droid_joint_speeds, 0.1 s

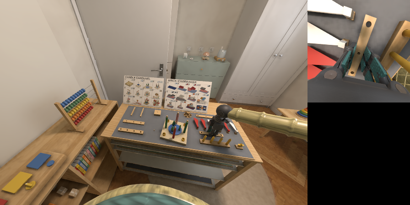R joints 98 51 64 106 89 70 -43, 721 -268 29, 1 0 -100, -99 -12 -1, 23. Torso joints 588. Base. Camera 133 24 699, 76 22 -61, 28 -96 0

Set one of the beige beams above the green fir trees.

[0.14, 0.02, 0.04, 0.05, 0.12, 0.12, -0.10, 0.89, 0.000, 0.000, 0.000, 0.00]
